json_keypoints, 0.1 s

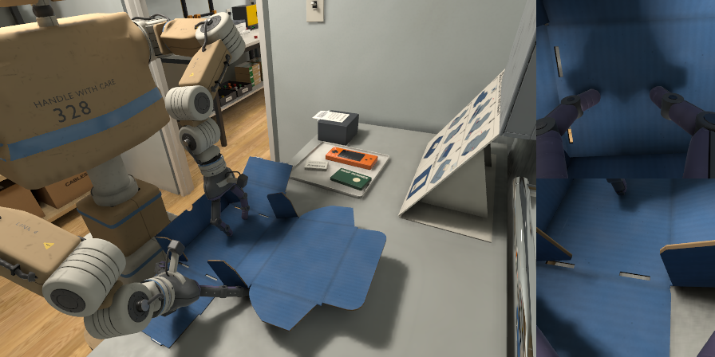R 459 -109 7, -16 77 -62, 98 18 -3, 126, tips 0 -102 126, 0 102 128. L 423 47 19, 24 1 -97, 3 -100 0, 49, tips 0 32 146, 0 -33 146. Base. Camera 838 -388 525, -48 69 -54, 85 53 -8
{"right": {"points": [478.1, -201.1, 81.0, 387.0, -122.0, 9.1, 530.6, -95.1, 5.3], "thumb": [0.0, -101.9, 126.5], "index": [0.0, 102.4, 128.4]}, "left": {"points": [393.8, 46.2, 135.1, 423.9, 12.7, 18.7, 421.9, 81.3, 18.7], "thumb": [0.0, 32.2, 145.8], "index": [0.0, -33.0, 145.9]}, "base": [0.0, 0.0, 0.000]}

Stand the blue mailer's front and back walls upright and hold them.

{"right": {"points": [475.6, -197.0, 80.2, 383.7, -118.6, 8.5, 527.0, -90.4, 4.5], "thumb": [0.0, -101.7, 126.6], "index": [0.0, 102.7, 127.9]}, "left": {"points": [393.9, 46.3, 128.4, 423.7, 13.6, 11.8, 421.7, 81.4, 12.0], "thumb": [0.0, 32.9, 146.4], "index": [0.0, -31.9, 147.0]}, "base": [0.1, 0.1, 0.000]}
